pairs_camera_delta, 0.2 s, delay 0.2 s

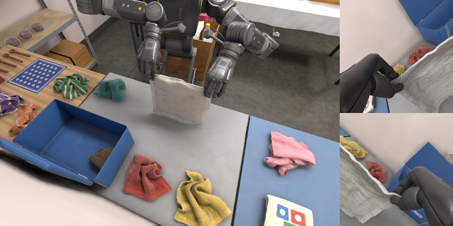R -68 -148 645, -5 73 68, -21 65 -73, 0, tips 13 38 125, 17 51 126, 4 51 125, -12 47 122, -28 49 109. L 141 -76 598, -13 71 70, 52 -55 66, 0, tips 16 -36 125, 19 -52 126, 4 -51 125, -12 -47 122, -28 -49 109. Base. Camera 1514, 0 -54 -84

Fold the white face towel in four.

R: position x=-6 y=+33 z=+5 rotation rx=+2.3 ry=+0.6 rz=-0.4 thumb thumb_x=+4 thumb_y=+25 thumb_z=-10 index index_x=+2 index_y=-14 index_z=-6 middle middle_x=+0 middle_y=-6 middle_z=-3 ring ring_x=+0 ring_y=+1 ring_z=+0 little little_x=+0 little_y=+0 little_z=+0 | L: position x=-4 y=+33 z=+4 rotation rx=+1.9 ry=+1.0 rz=-0.7 thumb thumb_x=+2 thumb_y=-26 thumb_z=-10 index index_x=+1 index_y=+14 index_z=-5 middle middle_x=+0 middle_y=+6 middle_z=-3 ring ring_x=+0 ring_y=+0 ring_z=+0 little little_x=+0 little_y=-1 little_z=+0 | base forward=+0 left=+0 turn_left=+0.0
